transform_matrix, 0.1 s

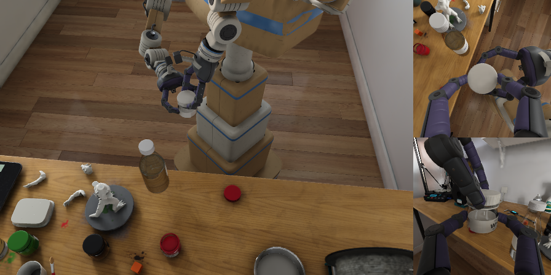R 340 108 220, 26 97 0, 97 -26 0, 47, tips 0 -32 146, 0 32 144. L 340 115 263, 38 -18 -91, -43 -90 0, 45, tips 0 32 145, 0 -30 146. Camera 682 577 882, -38 -43 -82, -74 67 0
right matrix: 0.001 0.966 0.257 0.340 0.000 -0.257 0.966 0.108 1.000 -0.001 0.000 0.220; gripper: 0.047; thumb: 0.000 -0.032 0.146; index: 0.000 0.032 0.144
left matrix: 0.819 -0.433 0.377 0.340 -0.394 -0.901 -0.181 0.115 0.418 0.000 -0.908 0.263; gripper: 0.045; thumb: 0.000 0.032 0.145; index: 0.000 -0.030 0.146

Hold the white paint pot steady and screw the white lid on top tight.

right matrix: 0.000 0.974 0.228 0.339 0.001 -0.228 0.974 0.108 1.000 0.000 -0.001 0.220; gripper: 0.032; thumb: 0.000 -0.003 0.135; index: 0.000 -0.006 0.130
left matrix: 0.806 -0.459 0.373 0.340 -0.418 -0.888 -0.190 0.114 0.418 -0.002 -0.908 0.263; gripper: 0.030; thumb: 0.000 -0.004 0.131; index: 0.000 0.019 0.120
